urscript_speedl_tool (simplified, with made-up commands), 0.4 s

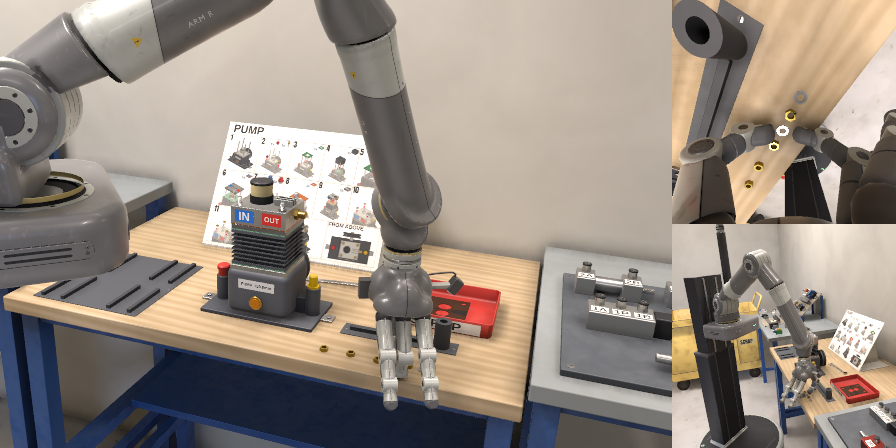R 117 570 967, 0 100 0, 12 0 -99, 21, tips 0 -23 158, 30 125 156, 0 21 160, -30 125 156. Base. Camera 1354, 1 33 95, 100 -4 0

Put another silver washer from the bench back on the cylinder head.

speedl(in_tool([0.000, 0.000, 0.000, 0.00, 0.00, 0.00]), a=5)
rq_move(237)
set_thumb([0.000, 0.011, 0.000])
set_index([0.000, 0.000, 0.000])
set_middle([0.000, -0.013, -0.001])
set_ring([0.000, 0.000, 0.000])
set_base([0.000, 0.000, 0.000])
